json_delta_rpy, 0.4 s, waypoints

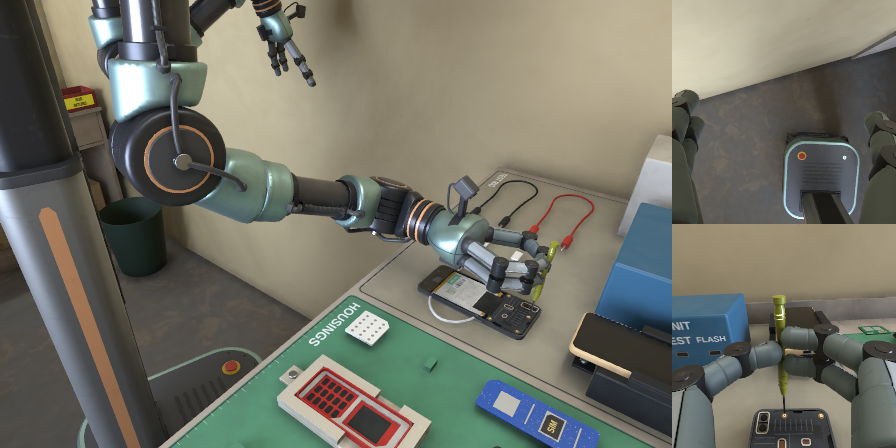R 365 -513 83, 28 -96 -2, -96 -28 2, 0, tips 0 -10 130, 12 6 131, -12 6 131. L 440 242 160, 37 0 -93, 0 -100 0, 126, tips 0 75 145, 12 -74 147, -12 -74 147. Base. Camera -73 -733 398, 47 72 -51, 84 -54 0

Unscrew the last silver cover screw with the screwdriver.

{"right": {"position": {"x": -0.5, "y": 0.3, "z": -4.8}, "rotation": {"roll": -0.1, "pitch": -0.1, "yaw": 0.2}, "thumb": {"thumb_x": 0.0, "thumb_y": 14.9, "thumb_z": -6.8}, "index": {"index_x": 0.0, "index_y": -18.0, "index_z": -16.1}, "middle": {"middle_x": 0.0, "middle_y": -20.0, "middle_z": -19.0}}, "left": {"position": {"x": -0.8, "y": -0.4, "z": 0.5}, "rotation": {"roll": 0.1, "pitch": 0.2, "yaw": 0.0}}}
